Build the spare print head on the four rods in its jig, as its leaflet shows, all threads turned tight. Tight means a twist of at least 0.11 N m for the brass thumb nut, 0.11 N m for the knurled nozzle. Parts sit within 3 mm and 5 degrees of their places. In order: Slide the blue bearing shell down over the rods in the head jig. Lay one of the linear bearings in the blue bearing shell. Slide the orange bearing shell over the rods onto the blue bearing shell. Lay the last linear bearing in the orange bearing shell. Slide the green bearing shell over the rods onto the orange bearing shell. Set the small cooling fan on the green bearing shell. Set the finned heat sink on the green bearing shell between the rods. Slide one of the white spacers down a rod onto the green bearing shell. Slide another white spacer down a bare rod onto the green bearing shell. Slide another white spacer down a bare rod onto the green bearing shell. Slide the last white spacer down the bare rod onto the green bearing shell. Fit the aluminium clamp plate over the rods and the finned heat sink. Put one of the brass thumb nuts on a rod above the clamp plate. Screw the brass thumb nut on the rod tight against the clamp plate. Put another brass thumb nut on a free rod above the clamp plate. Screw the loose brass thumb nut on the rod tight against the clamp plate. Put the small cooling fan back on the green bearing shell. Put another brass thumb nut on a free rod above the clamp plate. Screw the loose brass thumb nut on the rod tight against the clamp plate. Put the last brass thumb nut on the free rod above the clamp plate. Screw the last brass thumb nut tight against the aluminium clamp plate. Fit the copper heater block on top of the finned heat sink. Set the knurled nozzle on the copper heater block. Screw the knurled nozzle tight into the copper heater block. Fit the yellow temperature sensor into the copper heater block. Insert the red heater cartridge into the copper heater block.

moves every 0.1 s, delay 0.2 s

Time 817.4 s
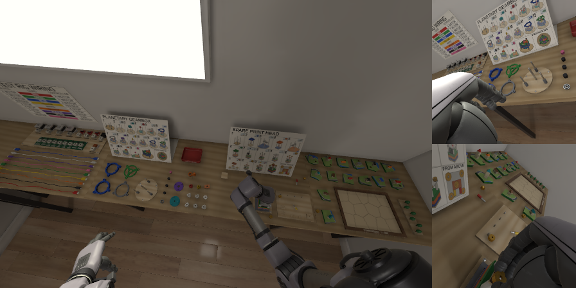C557 R562709306500600500600500495009t515535624i522560625m505558624r488542556l472539551e560650229 L404667246500600500546500411096t515512623i526395624m505394625r484394622l460398603e447643154 E472558

R500499499500469501500t500499500i500501500m500501500r500499500l500499500
R500498499500453501500r500499500l500499500
R500498498500445500500t499499500m500501500
R499499499501443500500t499499500i500501500m500501500
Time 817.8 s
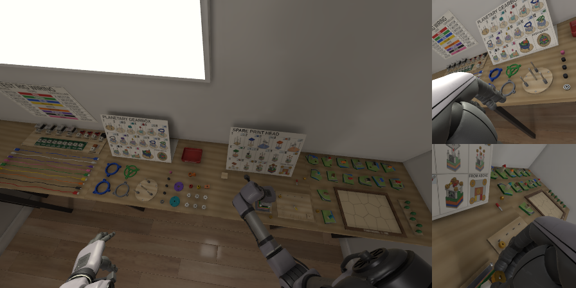C557 R561709306499600499596501528012t515533624i522562626m505559625r488542556l472539551e561649224 L404667246500600500546500411096t515512623i526395624m505394625r484394622l460398603e447643154 E472558

R500499499501444500500t500497500i500503500m500504500
R500499499500443501500
R500501500500442501500m500503500
R501502500501448501500m500502500r500499504l500499503
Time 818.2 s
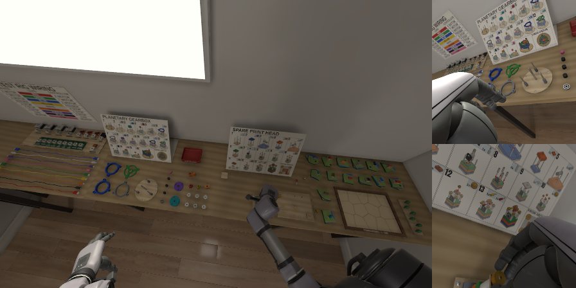C557 R561708305501600499543501590017t515531624i522564626m505562625r488542556l472539551e574645209 L404667246500600500546500411096t515512623i526395624m505394625r484394622l460398603e447643154 E472558

R501501499501467501500r500499505l500499505
Rt500499500r500498506
Rr500499505l500499504
Rr500500504l500499503
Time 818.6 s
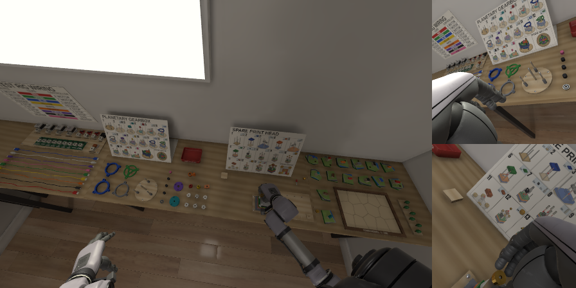C557 R562709305501600500484500599020t515530624i522565626m505564625r489541560l473538555e593640208 L404667246500600500546500411096t515512623i526395624m505394625r484394622l460398603e447643154 E472558

Rt500502500i500497500m500499501r500500503l500500503
Rt500505500i499494500m500496501
Ri499494500m500495500
Rt500504500i500498499m500494499
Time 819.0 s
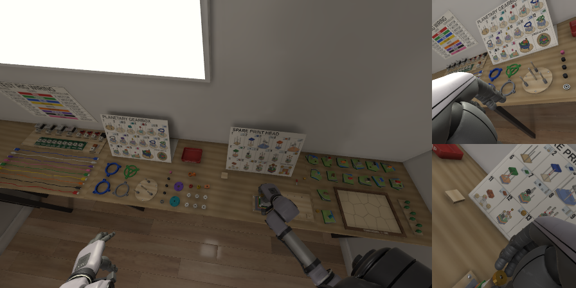C557 R562709305500600500484500599019t515530624i522563626m505564625r489540566l473538559e594639208 L404667246500600500546500411096t515512623i526395624m505394625r484394622l460398603e447643154 E472558

Rt500499500m500494500
Rt500502499i500496499m500499499
Rt501508498i499493499m500498498r500500499l500500498
Rr500500497
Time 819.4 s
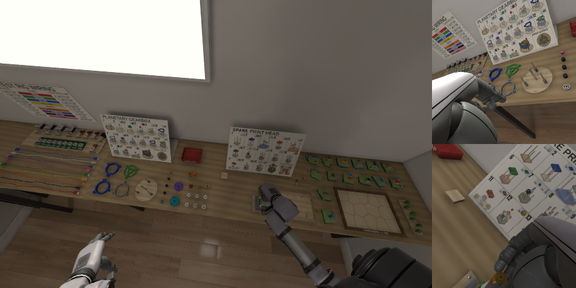C557 R562709305500600500484500599013t515532625i522561625m505559626r489540566l473538560e594639208 L404667246500600500546500411096t515512623i526395624m505394625r484394622l460398603e447643154 E472558

R500500500500504500500t501509498m500497499l500500497
R500500501500524500500t501509497r500500497
R500500501500546500500t501510497i499494498m500496499r500500497l500500498
R498500501500557500500i499493498r500500497l500500498
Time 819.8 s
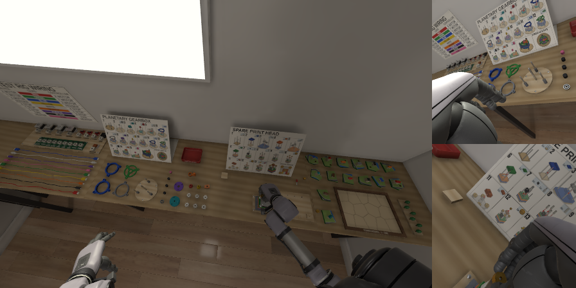C557 R562709305500600500491500600011t515533624i522560626m505559625r489540563l473538557e593639208 L404667246500600500546500411096t515512623i526395624m505394625r484394622l460398603e447643154 E472558

R499499501500562500500t502511497m500495498r500500497l500500498
R499499501500561499500t503512496i499492497r500501497l500500498
R500499501500561499500t503513496l500501498
R500500501500560499500r500501498l500501498
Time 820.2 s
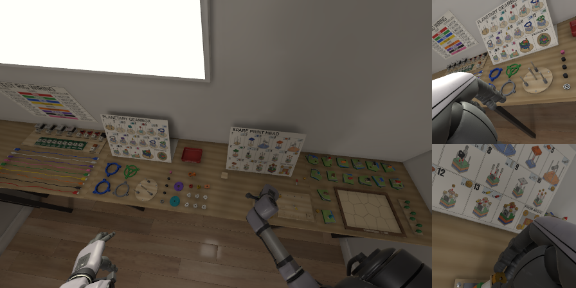C557 R562709306499600500568501573010t514534624i522559626m505558625r489540559l473538554e574645209 L404667246500600500546500411096t515512623i526395624m505394625r484394622l460398603e447643154 E472558

R501501502499556499500r500501498l500501498
R501500502499535499500
R500500501499514499500
Rt503511497i499493498m500497499r500501499l500501499
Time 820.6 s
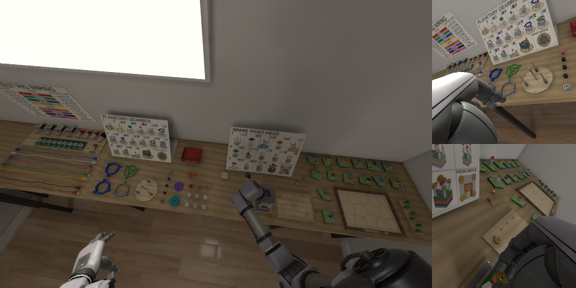C557 R562709306499600501600501500010t514534624i521559625m505558625r488542556l473539552e561650226 L404667246500600500546500411096t515512623i526395624m505394625r484394622l460398603e447643154 E472558

Rt503509497i499494498
Rm500498499r500501500
hold
R500500500500497500500t501505499i500497499m500499499
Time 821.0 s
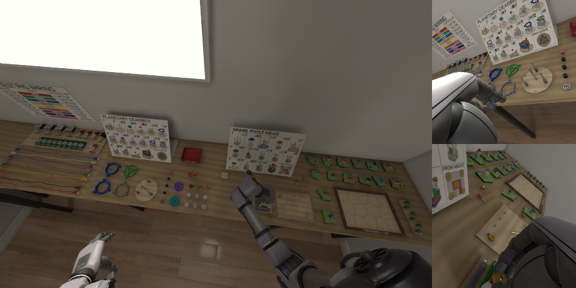C557 R562709306500600500600500495010t514534624i521559626m505558625r488543555l472540551e560650230 L404667246500600500546500411096t515512623i526395624m505394625r484394622l460398603e447643154 E472558

R500500500500491500500t500501500i500501500m500499500
R500499500500478500500t500499500m500501500
R500498499500460501500i500501500
R500499498500448501500t500499500m500501500
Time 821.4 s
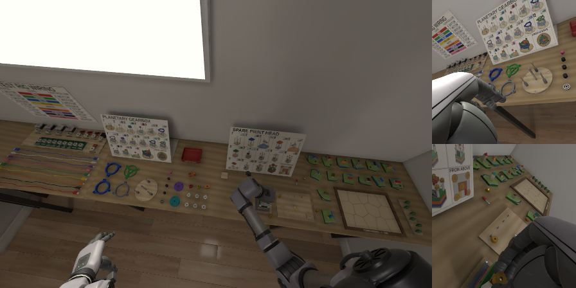C557 R562709306500600500600500505012t514533624i522560626m505559625r488543556l472540551e560650229 L404667246500600500546500411096t515512623i526395624m505394625r484394622l460398603e447643154 E472558

R500499498500444500500t500499500i500501500m500501500
R500499499501443500500t500496500i500504500m500504500
R500499499501444501500t500497500i500504500
R501500499501443501500m500503500r500499500l500500501
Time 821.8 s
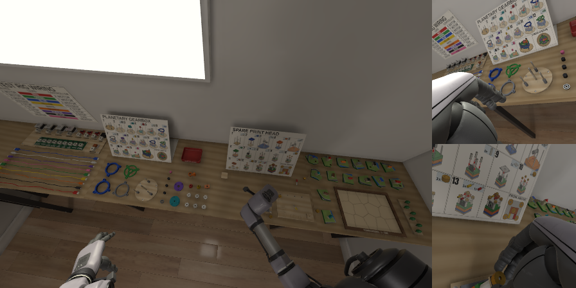C557 R561708306500600499569501572015t514531624i522562626m505561625r488543556l472540551e568647213 L404667246500600500546500411096t515512623i526395624m505394625r484394622l460398603e447643154 E472558

R501502499500443501500m500502500r500498504l500499504
R501502500500457501500r500497506l501498505
R500500500501478501500t501500500r500498507l501498506
Rr500500506
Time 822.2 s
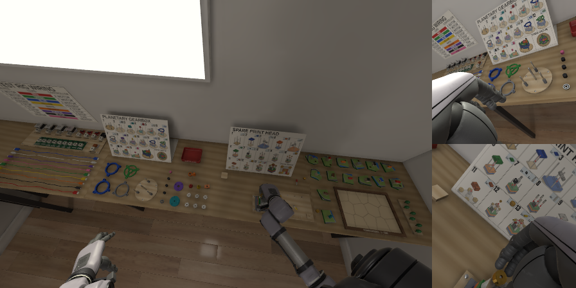C557 R562709305501600499495501600021t514529624i522565626m505565625r488541558l472539553e588641207 L404667246500600500546500411096t515512623i526395624m505394625r484394622l460398603e447643154 E472558

Rr500500504l500500503
hold
Rt500503500i500495499m500497500r500500501l500500501
Rt500504500i499493499m500495500
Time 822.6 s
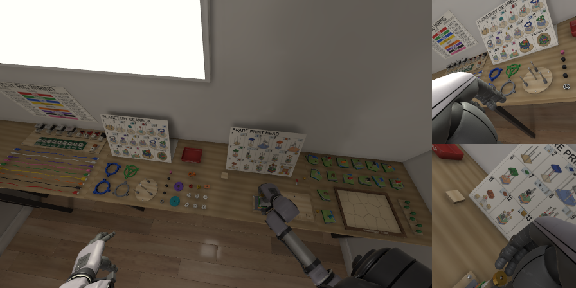C557 R562709305500600500484500599022t515529624i522565626m505565625r489540565l473538559e594639208 L404667246500600500546500411096t515512623i526395624m505394625r484394622l460398603e447643154 E472558

Rt500504500m500495500
Rt500504500i500501500m500495500
Rt500499500i500502500m500495500
Rt500500499i500499500m500499500
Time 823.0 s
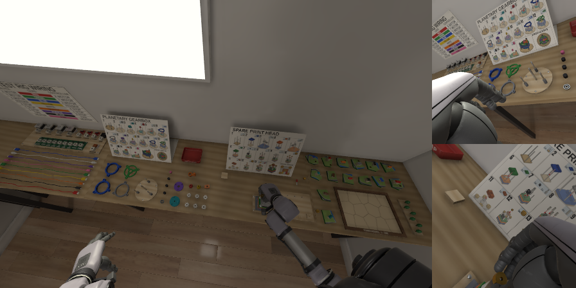C557 R562709305500600500484500599013t515532624i522560625m505560625r489540566l473538559e594639208 L404667246500600500546500411096t515512623i526395624m505394625r484394622l460398603e447643154 E472558

Rt500505498i500496499m500498498r500500499
Rt501509498i500495499m500498498r500500497l500500497
R500500500500513500500t500506499i500497499
R500500501500537500500t500506499i500497499m500497499r500500497
R499500501500554500500t501507498i500496499m500496498r500500497l500500498
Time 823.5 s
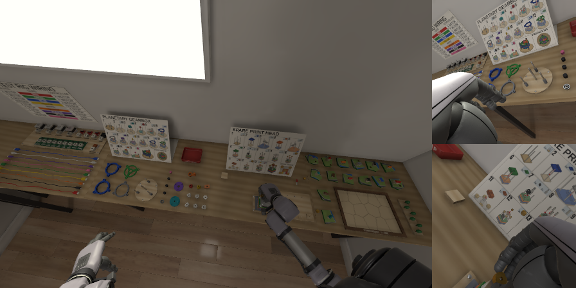C557 R562709305500600500484500599011t515533624i522560625m505559625r489540565l473538558e594639208 L404667246500600500546500411096t515512623i526395624m505394625r484394622l460398603e447643154 E472558

R499500501500560500500t501509498m500495498l500500498
R500499501500560499500t502510497i500495499r500500497l500500498
R500499501500561499500t502511497m500494498l500501498
R500500501500562499500t502512496i500494498r500501497l500501498
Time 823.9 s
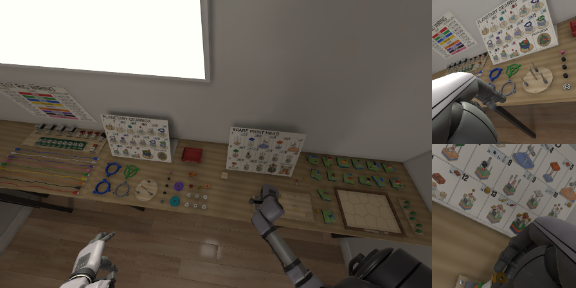C557 R562709306499600499549501587011t515534624i522560625m505559625r489540561l473538555e576645208 L404667246500600500546500411096t515512623i526395624m505394625r484394622l460398603e447643154 E472558

R500501502499562499500l500501498
R500500502499548499500m500494497r500501498l500501498
R501500501499524499500
hold
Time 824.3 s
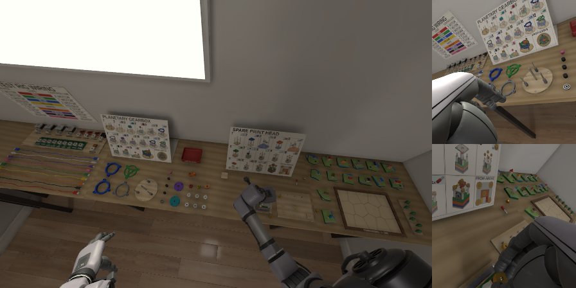C557 R562709306499600500599501516010t515534624i522559625m505559625r488541557l473539553e561650224 L404667246500600500546500411096t515512623i526395624m505394625r484394622l460398603e447643154 E472558

R500500500r500502499l500501499
Rt501507498i500497499m500496499
R500500500500497500500t501504499i500498499m500498499r500501500
R500500500500491500500t500500501i500499500m500499500r500498501l500499501
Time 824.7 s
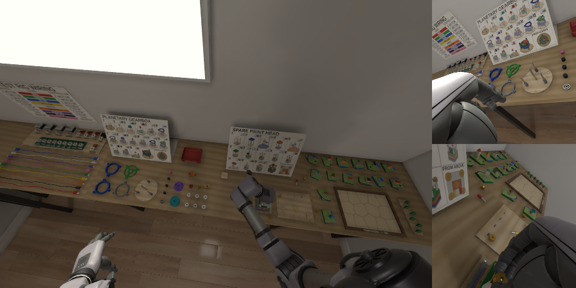C557 R562709306500600500600500495010t515534624i522559625m505559625r488542556l472540551e560650230 L404667246500600500546500411096t515512623i526395624m505394625r484394622l460398603e447643154 E472558

R500500500500478500500t500499500i500501500m500500499
R499499499500460501500m500501500
R499498498500448501500t500500499i500501500m500501500
R500498498500443500500t500499500i500501500m500501500
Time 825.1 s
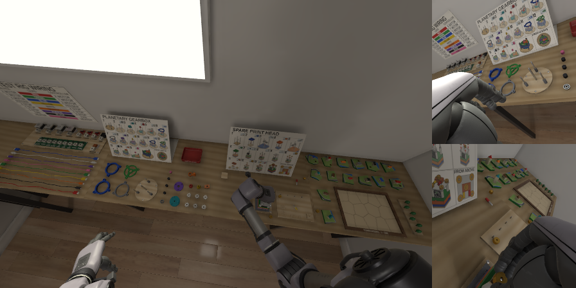C557 R562709306500600500599500511012t515532625i522560625m505559625r488541557l472539551e561650226 L404667246500600500546500411096t515512623i526395624m505394625r484394622l460398603e447643154 E472558

R500499500501443500500t500497500i500503500m500503500
R500500499501444501500
R501500499501443501500m500503500r500500501l500500501
R502501499501443501500m500502500r500499505l500499504
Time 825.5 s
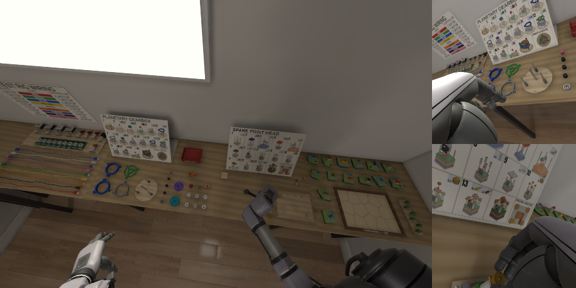C557 R561708306500600499562501579016t515531624i522563625m505561625r488541557l472539552e572646210 L404667246500600500546500411096t515512623i526395624m505394625r484394622l460398603e447643154 E472558

R501502500501456501500i500501500r500499506l500498505
R500501500500477501500t500499500m500501500r500499506l500499505
R499500500500494501500r500500504l500500504
Rr500500503
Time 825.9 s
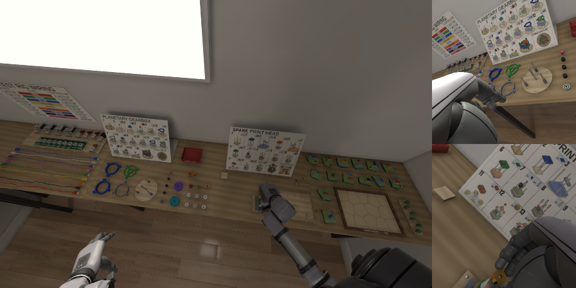C557 R562709305501600500489500599020t515529624i522565625m505564625r489540561l473538555e592640208 L404667246500600500546500411096t515512623i526395624m505394625r484394622l460398603e447643154 E472558

hold
Rt500503500i500497500m500497500
Rt500504500i500495500m500496500
Rm500495500
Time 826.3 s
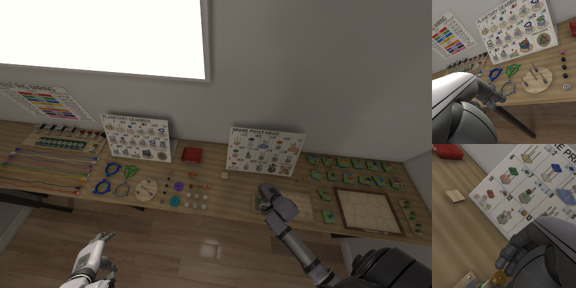C557 R562709305500600500484500599021t515529624i522565625m505565625r489540566l473538559e594639208 L404667246500600500546500411096t515512623i526395624m505394625r484394622l460398603e447643154 E472558

Rt500503500i500495500m500495500
Rt500503500i500500499m500495500
Rt500499500i500499500m500499500
Rt500504499i500497499m500499499r500500499
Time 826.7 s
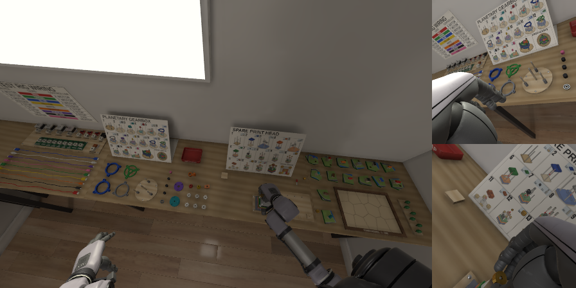C557 R562709306500600500484500599013t515532624i522561626m505559625r489540566l473538559e594639208 L404667246500600500546500411096t515512623i526395624m505394625r484394622l460398603e447643154 E472558

Rt501509498i499494499m500497498r500500497l500500497
R500500500500513500500t501507498i500495499
R500499500499537500500t501507497i500495498r500500497
R499499501500554500500t501508497m500496498r500500497l500500498
R499499501500561499500t501509497i500494498l500500498
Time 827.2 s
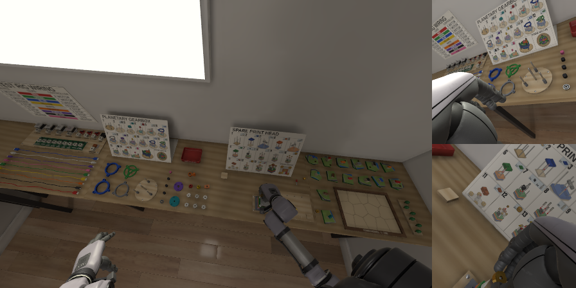C557 R562709305500600500498500600011t515534624i522560626m505559625r489540563l473538556e592640208 L404667246500600500546500411096t515512623i526395624m505394625r484394622l460398603e447643154 E472558

R499499502500562499500t502511497m500495498r500500497l500500498
R499499502501561499500i499493498l500501498
R500499501500560499500r500501497l500501498
R501500502500560499500l500501498
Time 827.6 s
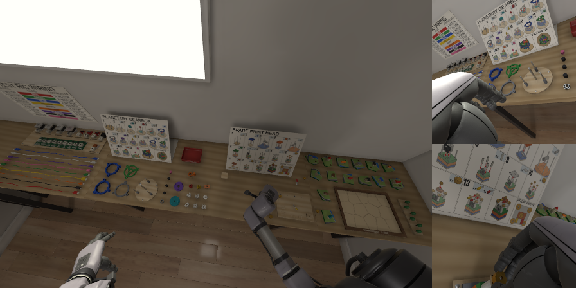C557 R561709306499600499576501565010t514534623i522560625m505558625r489540559l473538554e571646211 L404667246500600500546500411096t515512623i526395624m505394625r484394622l460398603e447643154 E472558

R501500502500547499500
R500499501499524499500r500501499l500501498
R500500500499507499500
Rt502509497i500495498m500497498r500501499
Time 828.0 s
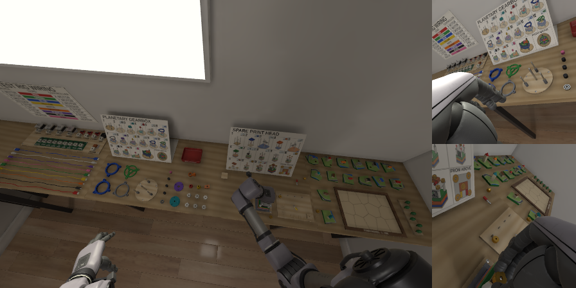C557 R562709306499600501600501497010t515534624i522559625m505558625r488541557l472539552e560650228 L404667246500600500546500411096t515512623i526395624m505394625r484394622l460398603e447643154 E472558

Rt502507498i500496499m500498499r500501499
R500499501500497500500t501504499i500498499m500499499
R500499500500491500500t500501500i500499500m500499500r500499501
R500499500500478500500t500499500i500500499m500500501r500499501
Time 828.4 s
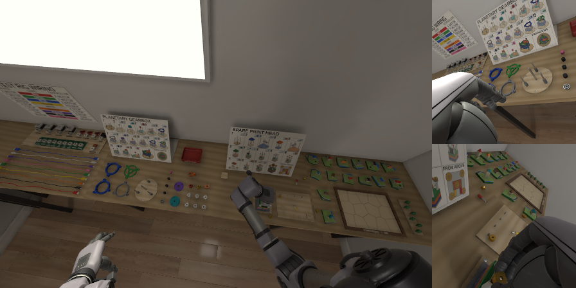C557 R562709306500600500600500495010t515533624i522560625m505558624r488542556l472540551e560650230 L404667246500600500546500411096t515512623i526395624m505394625r484394622l460398603e447643154 E472558

R500499499500460501500i500501500m500501500
R499498499500448501500t500499500
R499499498500444500500t500499500i500501500m500501499
R500499499501444500500t500497500i500502500m500503500
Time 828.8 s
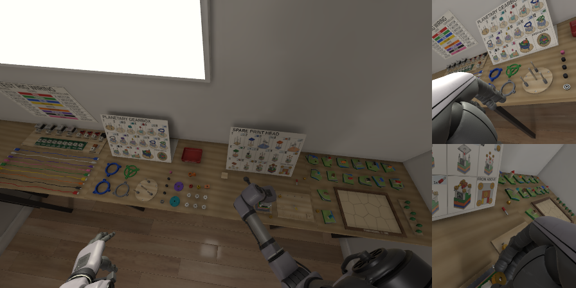C557 R562709306499600499593501538014t515532624i522561625m505559625r488542557l472540551e562649222 L404667246500600500546500411096t515512623i526395624m505394625r484394622l460398603e447643154 E472558

R500499499501443501500t500498500m500503500
R501500499500443501500t500499500
R501502499500444501500i500502500m500503500r500499503l500499503
R501502499501456501500r500499505l500499504
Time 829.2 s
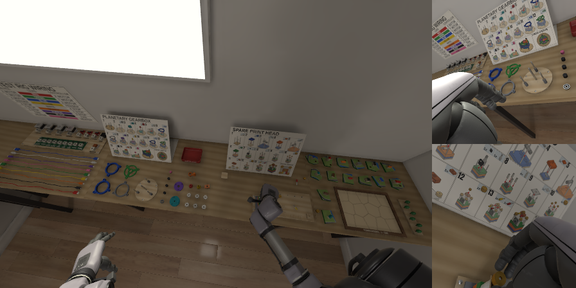C557 R561708306500600499534501594018t515529624i522563625m505562625r488542557l472540551e577644208 L404667246500600500546500411096t515512623i526395624m505394625r484394622l460398603e447643154 E472558

R501500500501479501500t500499500r500499506l500499504
R499500500500494501500r500499506l500499505
Rr500500504l500499504
Rl500499503
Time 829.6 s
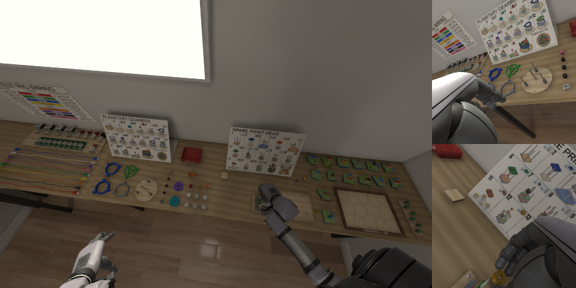C557 R562709305501600500484500599021t515529624i522565625m505565625r489540562l473539555e594639208 L404667246500600500546500411096t515512623i526395624m505394625r484394622l460398603e447643154 E472558

Rt500503500i500497500m500498500r500500501l500499502
Rt500504500i500496500m500496500
Ri500495500l500500501
Rt500503500i500495500m500496500
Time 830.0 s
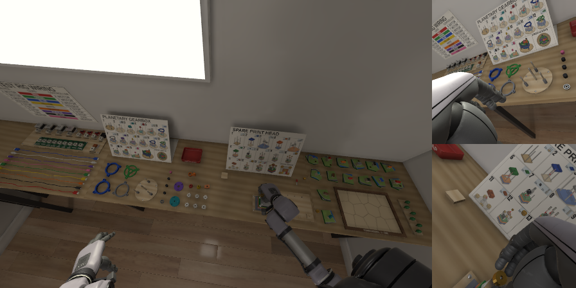C557 R562709305500600500484500599018t515530624i522563625m505564625r489540566l473537559e594639208 L404667246500600500546500411096t515512623i526395624m505394625r484394622l460398603e447643154 E472558

Rt500503501i500501500m500496501
Rt500498500m500496500
Rt500501499i500496499m500500499
Rt501507498i499493499m500498498r500500499l500500498
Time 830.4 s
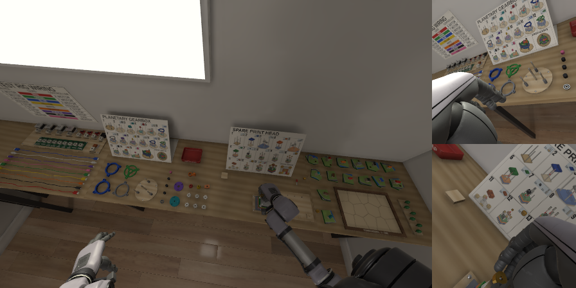C557 R562709305500600500484500599013t515533625i522562626m505560626r489540566l473537560e594639208 L404667246500600500546500411096t515512623i526395624m505394625r484394622l460398603e447643154 E472558

Rr500500497
Rt501506499i500496499l500500497
R500500500500513500500t501507498i500495498m500497499r500500497
R500500500500537500500t501508498m500496499r500500497l500500498
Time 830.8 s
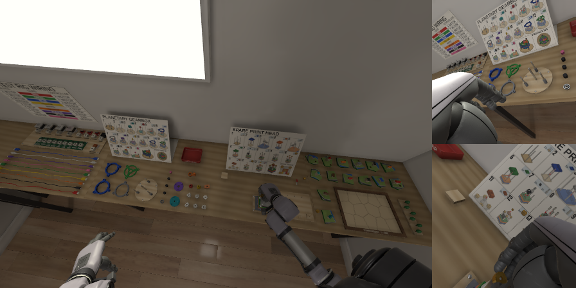C557 R562709305500600500484500599011t515533624i522560626m505559625r489540564l473537558e594639208 L404667246500600500546500411096t515512623i526395624m505394625r484394622l460398603e447643154 E472558

R499500501500554500500t501509497i500494498l500500498
R499499501500559499500t501510497m500496498r500500497l500500498
R499499501500560499500t502512496i499493498m500495498l500500498
R499499502500560499500r500501497l500501498
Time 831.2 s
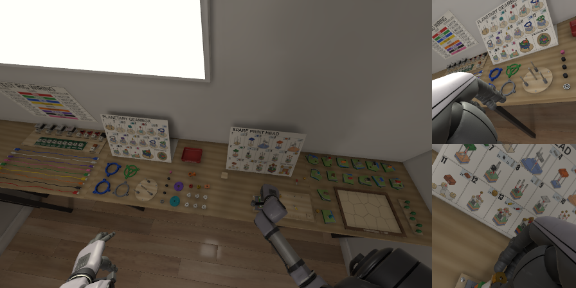C557 R562709305499600499540501592010t514534624i522559625m505559625r489540560l473537555e582643207 L404667246500600500546500411096t515512623i526395624m505394625r484394622l460398603e447643154 E472558

R500499502500560499500l500501498
R501500502500560499500l500501498
R501500502500546499500r500501499
R501500501499524499500
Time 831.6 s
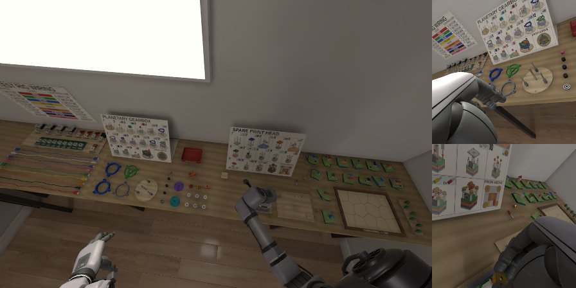C557 R561709306499600500596501527010t514534624i522559625m505559625r488541557l473538553e563649219 L404667246500600500546500411096t515512623i526395624m505394625r484394622l460398603e447643154 E472558

R500500500t503511497r500501499l500501499
R500500500t503510497m500497498r500501499
Rt503508498i500495498m500497499r500501499l500501499
Rm500498499
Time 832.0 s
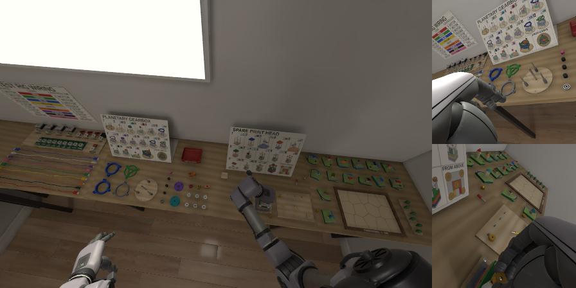C557 R562709306500600500600500495010t514534624i522559625m505558625r488542556l473539551e560650230 L404667246500600500546500411096t515512623i526395624m505394625r484394622l460398603e447643154 E472558

R500500501500499500500t502506498i500496499
R500500501500494500500t500502500i500499500m500499500
R500500500500486500500t499500500i500500501m500500499
R500499499500469501500t500499500i500501500m500501500
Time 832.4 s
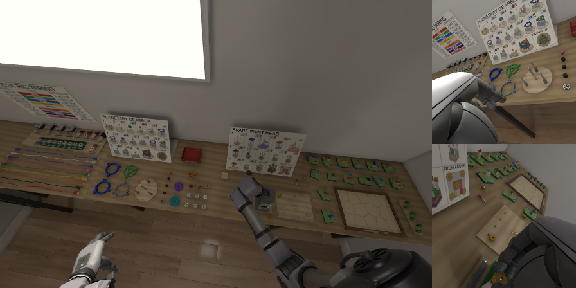C557 R562709306500600500600500496011t514533624i522559625m505559625r488543555l472540550e560650230 L404667246500600500546500411096t515512623i526395624m505394625r484394622l460398603e447643154 E472558

R499498499500453501500
R499498498500445500500t500499500m500501500
R500499498501444500500t500497500i500503500m500503500
R500500499501442500500i500503500m500503500
